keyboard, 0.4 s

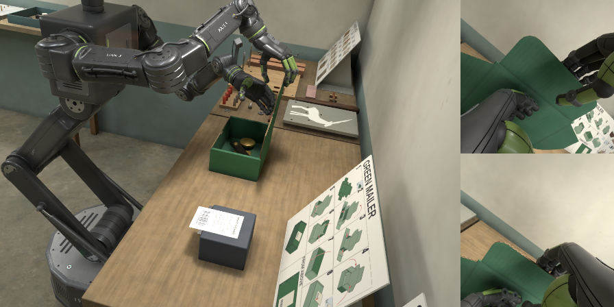R 179 398 1046, 13 99 -3, 96 -13 -25, 45, tips 15 17 124, 21 77 125, 4 77 125, -12 77 122, -28 80 109. L 131 470 1039, 2 17 -98, -98 -18 -5, 80, tips 15 1 124, 21 -94 125, 4 -94 125, -12 -94 122, -27 -96 107. Base. Camera 1507, 5 54 84, 99 -10 0

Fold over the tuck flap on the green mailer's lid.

R> a38 f2 w10 x1 L> d1 f2 s1
